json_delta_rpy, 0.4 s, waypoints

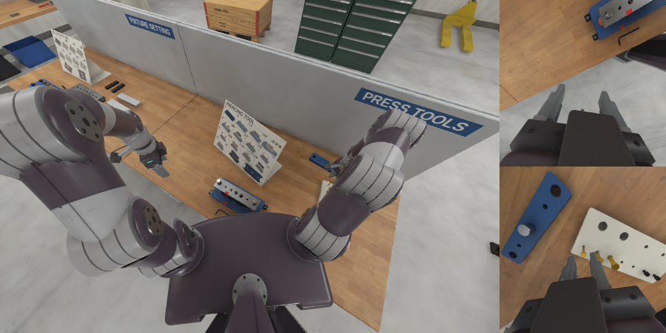R 343 -468 98, 0 0 -100, -99 -16 0, 28. L 359 295 314, 1 0 -100, -96 -28 -1, 66. Base. Camera 9 -7 866, 50 -4 -86, -9 -100 0

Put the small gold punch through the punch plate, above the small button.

{"right": {"position": {"x": -1.7, "y": 0.6, "z": -26.3}}, "left": {"position": {"x": 0.3, "y": 0.5, "z": -0.6}}, "base": {"forward": 0.0, "left": -0.1, "turn_left": 0.0}}
